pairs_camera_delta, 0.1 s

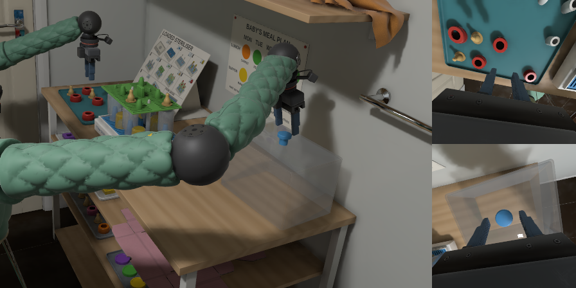R 204 -52 1470, 12 83 54, 53 41 -74, 64. L -498 -270 2014, -10 90 42, 51 41 -75, 33. Camera 798, 10 -90 -42

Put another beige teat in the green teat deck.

R: position x=+0 y=-1 z=+0 | L: position x=-36 y=+1 z=+44 rotation rx=+0.3 ry=+0.0 rz=+0.1
